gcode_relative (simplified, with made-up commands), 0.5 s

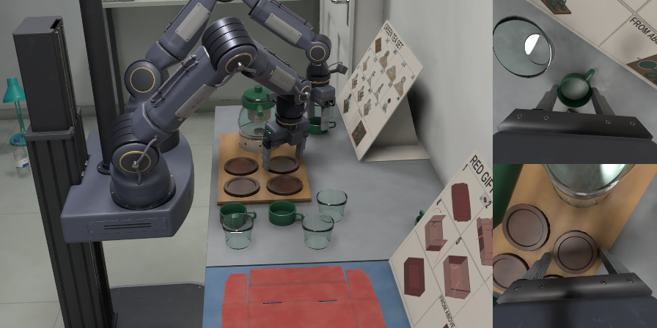R 419 -27 36, -10 18 -98, 87 49 0, 96. L 546 200 33, 0 0 -100, 41 -91 0, 63. Base. Camera 265 -1587 871, 3 88 -48, 100 -6 -3

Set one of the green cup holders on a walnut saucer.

T1 G91 G1 X-35.6 Y-91.4 Z54.5 A-3.2 B-2.1 C-27.9 S95.9
T2 G91 G1 X-43.9 Y-108.4 Z33.0 A-0.1 B-0.1 C-27.9 S55.1
